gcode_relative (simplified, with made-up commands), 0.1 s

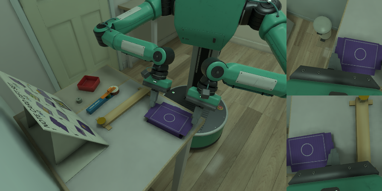R 609 -50 36, 42 -2 -91, -5 -100 0, 0. L 622 142 44, 41 -4 -91, -8 -100 1, 0. Base. Camera 1088 213 598, -61 -39 -68, -50 86 -5

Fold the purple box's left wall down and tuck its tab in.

T1 G91 G1 X0.0 Y-0.4 Z-0.4 A0.0 B0.0 C-0.2 S0.4
T2 G91 G1 X0.0 Y-0.1 Z-2.5 A-0.1 B-0.3 C0.0 S0.0
